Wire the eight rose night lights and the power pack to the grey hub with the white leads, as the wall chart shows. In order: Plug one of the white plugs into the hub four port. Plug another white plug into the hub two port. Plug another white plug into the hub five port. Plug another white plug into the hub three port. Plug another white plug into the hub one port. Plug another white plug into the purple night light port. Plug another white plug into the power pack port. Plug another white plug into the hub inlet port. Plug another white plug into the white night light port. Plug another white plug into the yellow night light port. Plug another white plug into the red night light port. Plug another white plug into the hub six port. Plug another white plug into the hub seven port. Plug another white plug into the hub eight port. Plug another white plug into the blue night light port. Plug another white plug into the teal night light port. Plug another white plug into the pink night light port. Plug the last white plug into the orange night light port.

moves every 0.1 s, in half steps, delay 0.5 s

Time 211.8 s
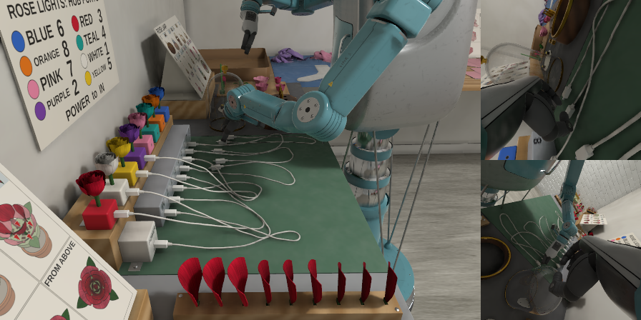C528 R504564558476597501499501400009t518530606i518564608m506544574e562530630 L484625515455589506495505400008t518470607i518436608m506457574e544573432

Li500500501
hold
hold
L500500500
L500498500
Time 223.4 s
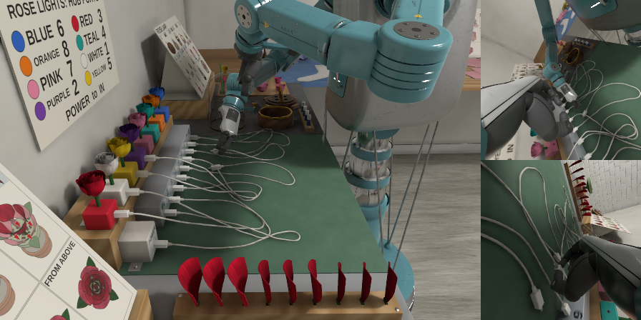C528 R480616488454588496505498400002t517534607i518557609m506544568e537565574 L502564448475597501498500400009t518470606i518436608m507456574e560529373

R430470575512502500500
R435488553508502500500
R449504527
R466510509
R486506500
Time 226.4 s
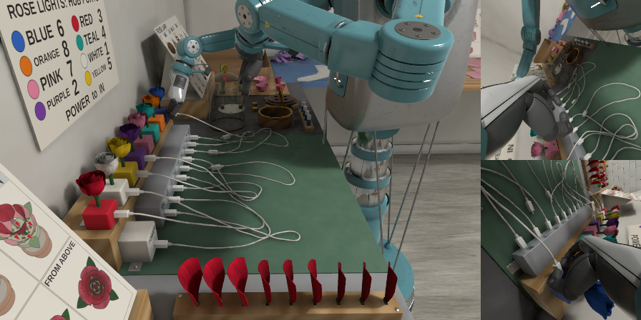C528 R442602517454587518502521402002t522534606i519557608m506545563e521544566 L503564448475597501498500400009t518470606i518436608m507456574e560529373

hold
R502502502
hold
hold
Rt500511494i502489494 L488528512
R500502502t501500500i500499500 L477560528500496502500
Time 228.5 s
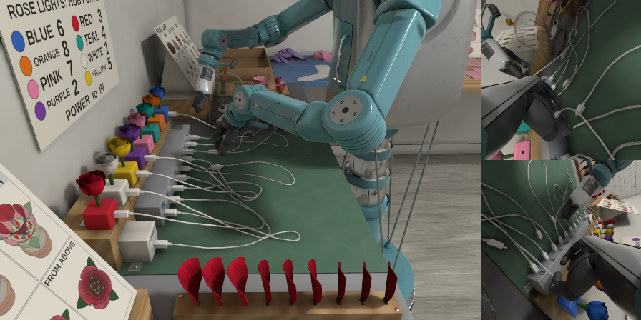C528 R470597519458589515502517402008t518530607i518564608m506543573e533552592 L482615472457589487528500404009t518470606i518436608m507456574e553564400

R526424591492502488500
R516422596492502488500
R516422594492502490500
R520430582492502492500
R523444566494500494500
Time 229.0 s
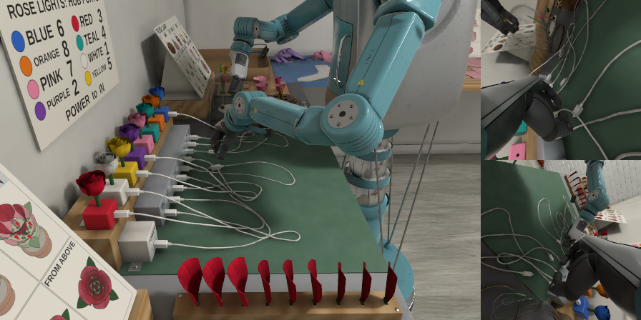C528 R495587530466594508500508400008t518531607i518563608m506543574e546547613 L481617472456589487529500404009t518470606i518436608m507456574e553565401

R523462548498500494500
R521476530
R512488514
hold
hold
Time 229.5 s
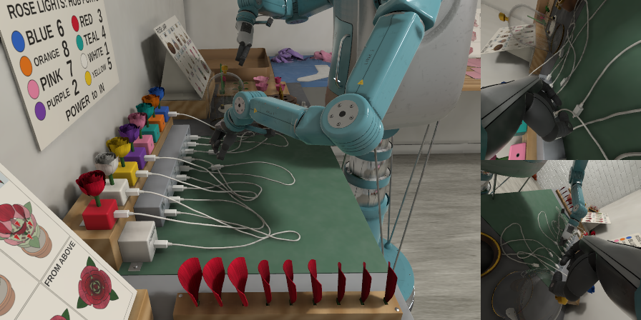C528 R500568553473596501499501400008t518531607i518563608m506543574e559533628 L481617472456589487529500404009t518470606i518436608m507456574e553565401

R500500500
hold
L490504498
L474516495
L464526491
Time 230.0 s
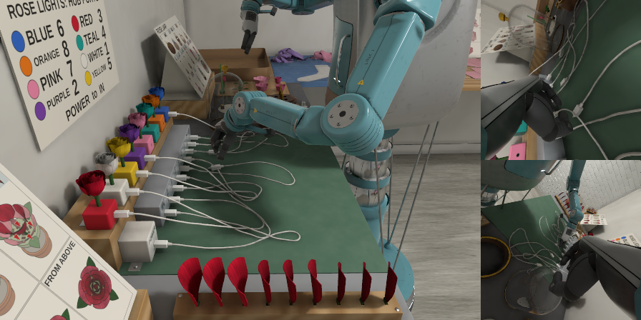C528 R504564558476597501499501400008t518531607i518563608m506543574e563529630 L481617472456589486529500404009t518470606i518436608m507456574e553565401

L464532489
L474536493
L484536496500500502500
L500528500
L516514504
L524504508
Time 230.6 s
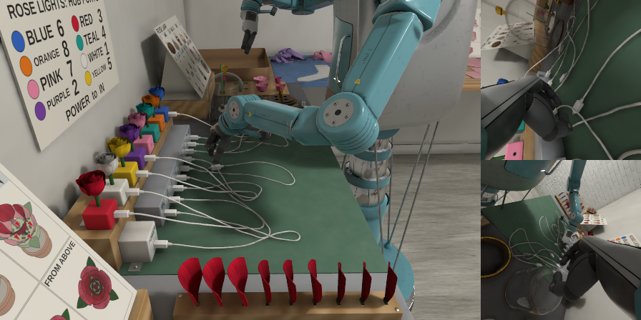C528 R504564558476597501499501400008t518531607i518563608m506543574e563529631 L475621471456589486529500404009t518470606i518436608m507456574e550565403

L526500507
L528500507
L528500507
L522500506
L510500504
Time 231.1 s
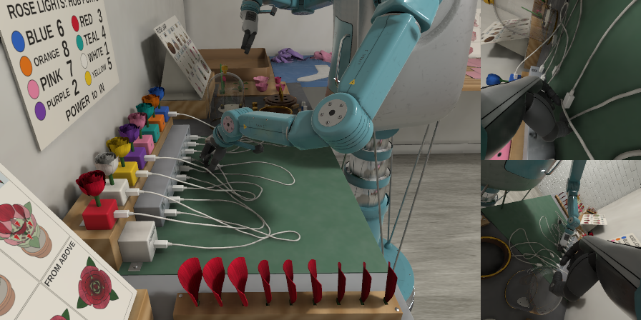C528 R504564558476597501499501400008t518531607i518563608m506543574e563529630 L474627471456589487529500404009t518470606i518436608m507456574e551566405

hold
hold
hold
hold
L502502500
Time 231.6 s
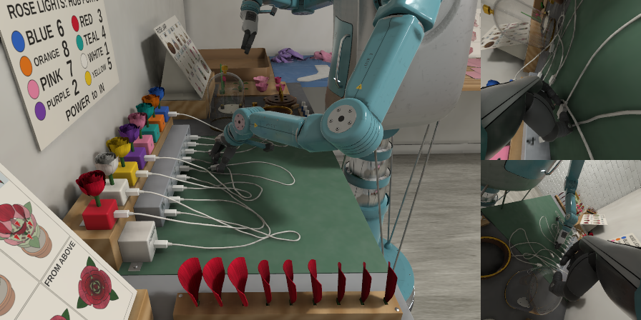C528 R504563558476597501499501400008t518531607i518563608m506543574e563529630 L481627472456589486529500404009t518470606i518436608m507456574e554568404

hold
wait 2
Lt500495500i501505500
hold
Li501505500
Li500506500
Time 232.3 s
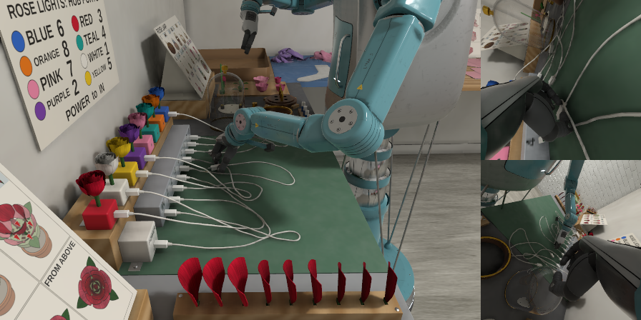C528 R504564558476597501499501400008t518531607i518563608m506543574e563529630 L481628473456589486529500404009t518470606i518436608m507456574e554568404

Lt500499499i500504498
Lt501490494i502512493m500500497
L500500500t502481489i504518487
Lt503480488i505520487m500500497
L496480500i505520486m500500497
L490446502500504500500t503480487m500500497
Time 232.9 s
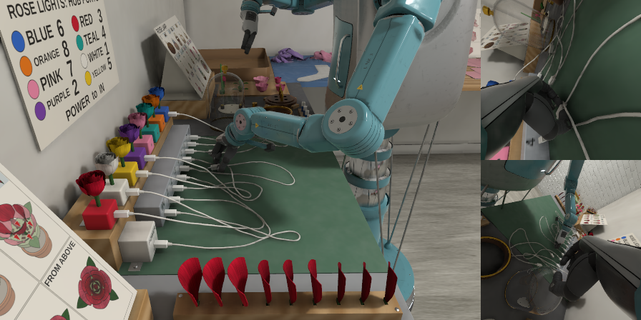C528 R504564558476597501499501400008t518531607i518563608m506543574e563529630 L481628473456589487529500404003t517466607i518442609m507456574e554568404

L470418503498514498500t502479487i505520486m500500497
L444408503494528498500m500500497
L426412505492534498500
L424426506492532498500m500500497
L426444507494526498500
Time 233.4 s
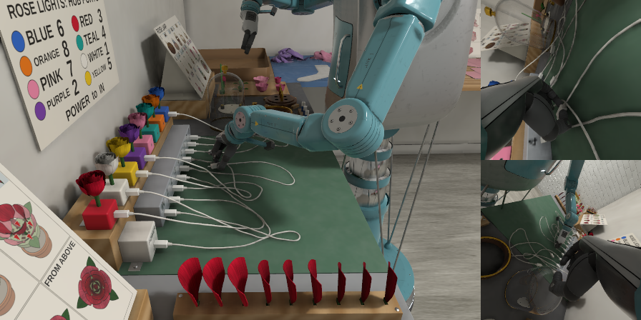C528 R504564558476597501499501400008t518531607i518563608m506543574e563529630 L480623473455589487528500404002t518466606i518442609m507456569e553567403

L424460506496516500500i505521485m500500497
R500500500498500500500 L428478505498508500500
L442498503
L464508501
hold
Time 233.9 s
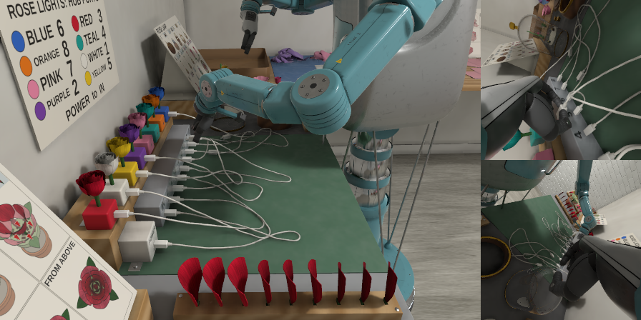C528 R504564558476597501499501400008t518531607i518563608m506543574e563529630 L463603474454589493503494400002t518465607i518442609m507456565e535552405

L496500500
hold
hold
hold
L496506516500504498500
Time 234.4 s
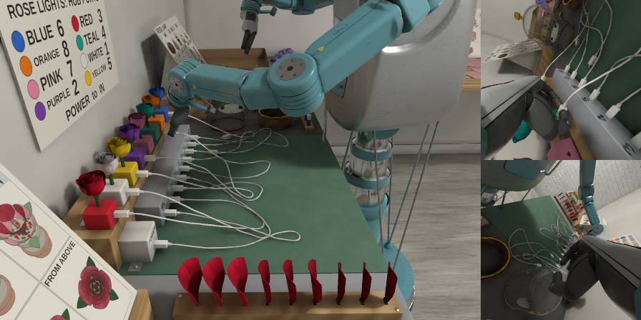C528 R504563558475597500499500400008t518531607i518563608m506543574e563529631 L450601475454589494499493400002t518466607i518442609m507456563e528549414

L493512530500510498500
L489510530
L486506516
L486502506
L484500502
L480500500
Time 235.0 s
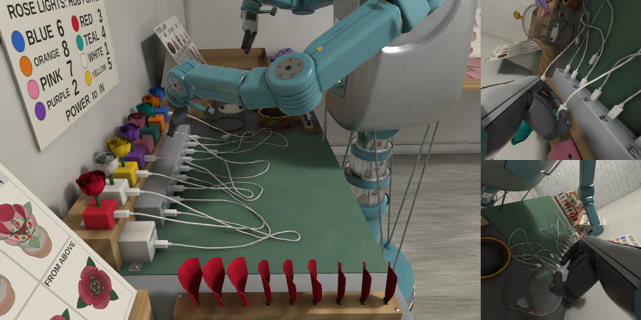C528 R504563558476597500499500400008t518531607i518563608m506543574e563529631 L449602478455589496496493400002t518466607i518442609m507456563e526549418

L478498498
L476498498
L472498497
L472498497
L474498495
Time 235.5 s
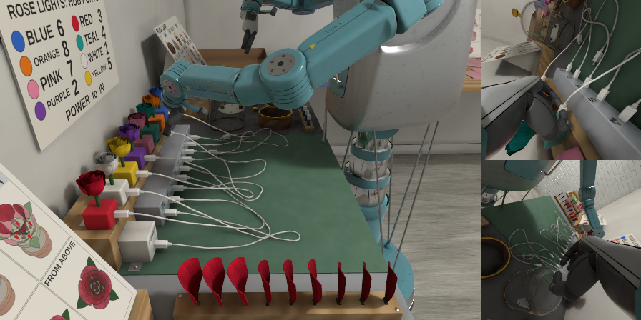C528 R504563558475597500499500400008t518531607i518563608m506543574e563529631 L445603480455589496495493400002t519466607i518442609m507456563e524548423

hold
hold
hold
hold
L494500496
